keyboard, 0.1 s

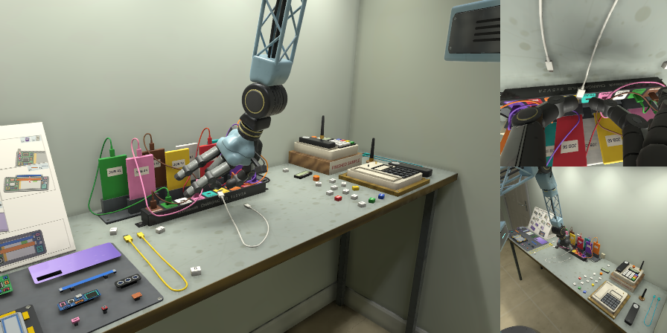R -71 338 945, -38 87 31, -79 -14 -60, 17, tips 0 -21 166, 30 124 157, 0 19 169, -30 126 156. Base. Camera 1231, 0 29 96, 100 0 0

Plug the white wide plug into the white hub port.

> d1 f5 s4 i4 e3 j2 z2 middle 0 1 1
